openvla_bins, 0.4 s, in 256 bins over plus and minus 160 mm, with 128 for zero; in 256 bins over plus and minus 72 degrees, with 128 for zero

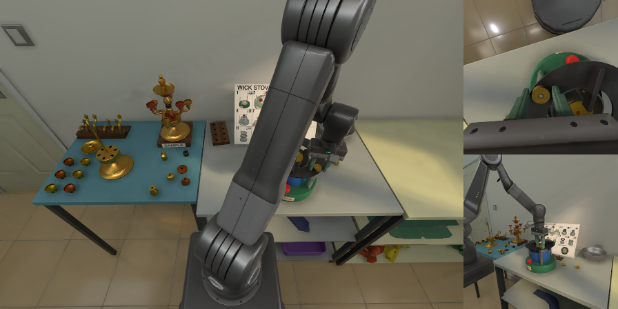R 315 47 767, 0 67 74, -98 -14 12, 38. Base. Head 0 48. Camera 1575, 0 -67 -74

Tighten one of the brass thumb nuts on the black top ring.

128 128 128 128 75 69 88 128 128 128 128 128
